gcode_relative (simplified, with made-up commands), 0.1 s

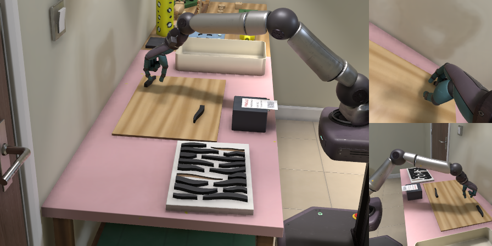R 749 -87 68, -1 0 -100, 99 -12 -1, 14, tips 15 26 125, 15 68 125, 6 44 74, -10 40 66, -21 39 60. Base. Camera 428 1778 774, 10 -90 -42, -99 -12 2

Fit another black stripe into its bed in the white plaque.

G91 G1 X8.3 Y-17.7 Z-3.5 A0.4 B0.0 C-0.3 S14.3
